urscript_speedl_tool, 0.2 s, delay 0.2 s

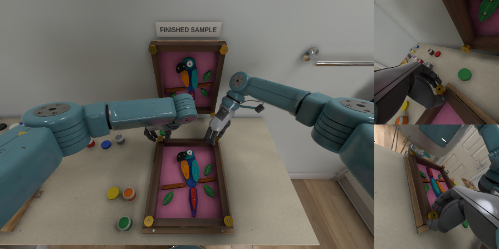R 114 488 358, 0 100 -1, -77 -1 -64, 30, tips 15 25 124, 24 70 125, 6 69 125. L -106 490 358, 0 100 0, 97 0 -26, 30, tips 15 -25 124, 24 -69 125, 6 -69 126. Base. Head 0 49. Camera 553, 0 75 66, 100 0 0

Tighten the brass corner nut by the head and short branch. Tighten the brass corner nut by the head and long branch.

speedl(in_tool([0.002, -0.002, 0.003, 0.00, 0.00, 0.00]), a=5) # right
rq_move(177) # right
set_thumb([0.000, 0.000, 0.000]) # right
set_index([0.000, 0.000, 0.000]) # right
set_middle([0.000, 0.000, 0.000]) # right
speedl(in_tool([0.000, 0.000, 0.000, 0.00, 0.00, 0.00]), a=5) # left
rq_move(177) # left
set_thumb([0.000, 0.000, 0.000]) # left
set_index([0.000, 0.000, 0.000]) # left
set_middle([0.000, 0.000, 0.000]) # left
set_base([0.000, 0.000, 0.00])
set_head([0.00, 0.00])
